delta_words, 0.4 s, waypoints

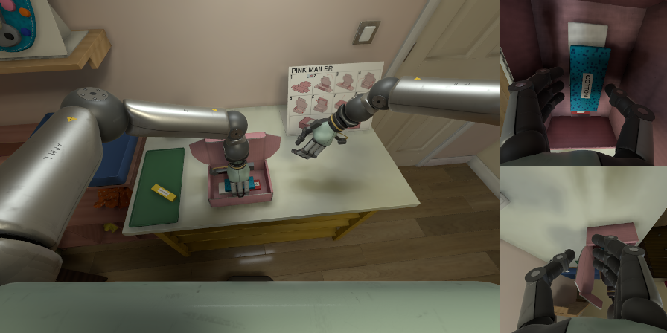R 180 557 472, -54 83 10, -4 9 -100, 26, tips 0 -23 145, 23 21 147, 0 21 147, -23 21 147. L -41 674 388, 0 100 5, -12 -5 99, 64, tips 0 44 145, 23 -39 147, 0 -38 146, -23 -39 147. Base. Head 0 55. Camera 714, 0 82 57, 100 0 0

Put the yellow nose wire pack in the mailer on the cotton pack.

R right 0 tipaway 0 open 1t500499500i500500500m500500499r500500499 L left 3 up 46 near 5 open 1t500499500i500498500m500498500r500498500 B500500500 E499500
